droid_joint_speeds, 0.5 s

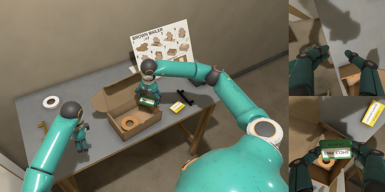R joints 105 46 -61 84 -98 102 25, 575 -113 123, 7 -8 -99, -82 -57 -2, 75, tips 0 -49 146, 12 43 147, -12 43 146. L joints 90 73 -49 103 -92 98 30, 528 267 137, 10 0 -99, 93 -35 10, 39, tips 0 29 145, 12 -27 147, -12 -27 147. Torso joints 404. Base. Camera 4 329 930, 55 -40 -74, -58 -81 1

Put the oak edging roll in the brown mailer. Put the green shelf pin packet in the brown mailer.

[-0.13, -0.26, -0.14, -0.22, -0.17, -0.20, 0.13, 0.53, 0.000, 0.000, 0.000, 0.000, 0.000, 0.000, 0.000, 0.000, 0.000, 0.00, 0.00, 0.00, 0.00, 0.00, 0.00, 0.00, 0.68, 0.000, 0.000, 0.000, 0.000, 0.000, 0.000, 0.000, 0.000, 0.000, 0.000, 0.000, 0.000, 0.000]
